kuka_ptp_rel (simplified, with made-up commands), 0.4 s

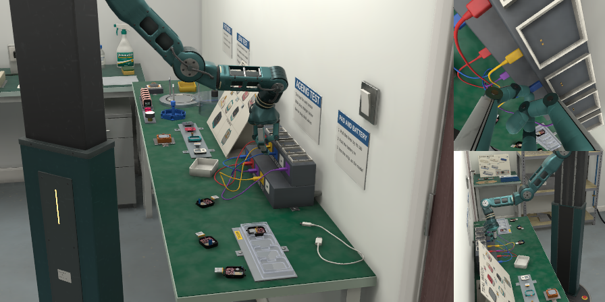R joints 53 35 51 29 -100 59, 390 -353 118, 0 -15 -99, -38 -92 14, 8, tips 0 -8 147, -18 -11 98, -7 4 148. Torso joints 836. Base. Camera -1230 -1051 775, 83 43 -35, 46 -89 1

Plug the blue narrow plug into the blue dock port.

PTP_REL {A1 0.04, A2 1.28, A3 -2.44, A4 -0.12, A5 0.87, A6 -0.44}
GRIP(4.5)
